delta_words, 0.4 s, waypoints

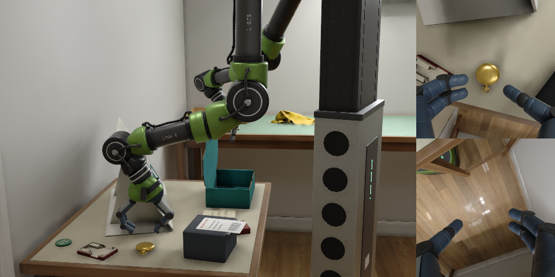R 47 453 1986, 0 100 0, -86 0 51, 74, tips 0 -46 145, 12 45 147, -12 45 147. L -180 532 1233, -9 100 0, 100 9 -3, 50, tips 0 34 131, 12 -33 133, -12 -33 133. Base. Camera 583, -1 23 97, 100 2 0

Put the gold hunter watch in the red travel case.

R right 0 open 1t500500500i500500500m500500500 L down 47 cw 1 close 1t500500500i500500500m500500500
